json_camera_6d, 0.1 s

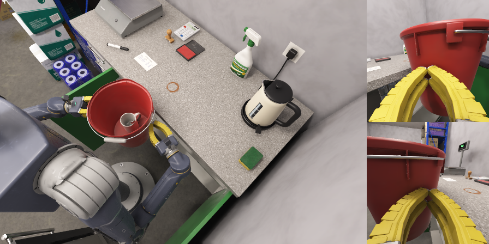R -147 8 899, -57 -79 24, 81 -49 34, 0. L -389 -76 929, 100 -1 -8, -3 89 -46, 0. Camera 1773, 4 -43 -90
{"right": {"position": [-0.147, 0.008, 0.899], "rotation": [0.150, -0.384, -0.911, 0.807, -0.485, 0.337], "gripper": 0.000}, "left": {"position": [-0.389, -0.076, 0.929], "rotation": [-0.077, -0.457, -0.886, -0.026, 0.889, -0.456], "gripper": 0.000}}

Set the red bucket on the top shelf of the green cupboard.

{"right": {"position": [-0.158, 0.028, 0.936], "rotation": [0.151, -0.387, -0.910, 0.829, -0.453, 0.330], "gripper": 0.000}, "left": {"position": [-0.392, -0.051, 0.963], "rotation": [-0.074, -0.461, -0.884, 0.069, 0.882, -0.466], "gripper": 0.000}}
